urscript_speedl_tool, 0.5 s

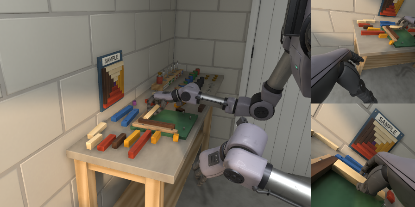R -6 495 1188, -45 88 16, -83 -48 29, 17, tips 15 29 124, 22 62 125, 5 62 125, -12 43 56, -28 40 51. L 201 457 661, 40 75 53, 91 -29 -29, 96, tips 15 12 123, 26 -105 124, 5 -106 125, -16 -106 122, -40 -102 103. Base. Camera 1387, 1 36 93, 100 -2 0

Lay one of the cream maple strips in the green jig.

speedl(in_tool([0.001, 0.004, -0.002, -0.02, 0.01, -0.01]), a=5) # right
rq_move(197) # right
set_thumb([-0.002, -0.026, 0.006]) # right
set_index([0.000, 0.014, 0.004]) # right
set_middle([0.000, 0.015, 0.004]) # right
set_ring([0.000, 0.000, 0.000]) # right
set_little([0.000, 0.000, 0.000]) # right
speedl(in_tool([0.000, 0.000, 0.000, 0.00, 0.00, 0.00]), a=5) # left
rq_move(0) # left
set_thumb([0.000, 0.000, 0.000]) # left
set_index([0.000, 0.000, 0.000]) # left
set_middle([0.000, 0.000, 0.000]) # left
set_ring([0.000, 0.000, 0.000]) # left
set_little([0.000, 0.000, 0.000]) # left
set_base([0.000, 0.000, 0.000])
